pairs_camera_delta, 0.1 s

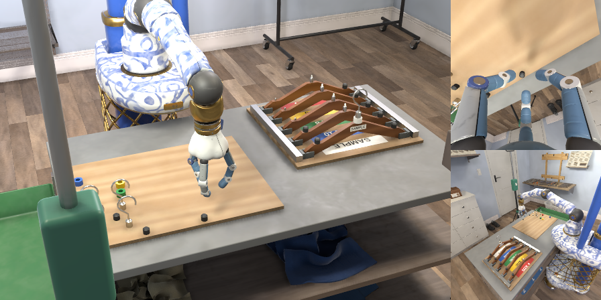R -36 81 1484, 3 85 52, 72 35 -60, 40, tips 0 -28 146, 24 14 147, -24 14 146. Base. Camera 921, -2 -86 -51

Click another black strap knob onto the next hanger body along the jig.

position x=-14 y=+19 z=-10 rotation rx=-0.3 ry=+4.1 rz=+2.8 grip=+1 thumb thumb_x=+0 thumb_y=+0 thumb_z=+0 index index_x=+0 index_y=+1 index_z=+0 middle middle_x=+0 middle_y=+0 middle_z=+0 | base forward=+0 left=+0 turn_left=+0.0
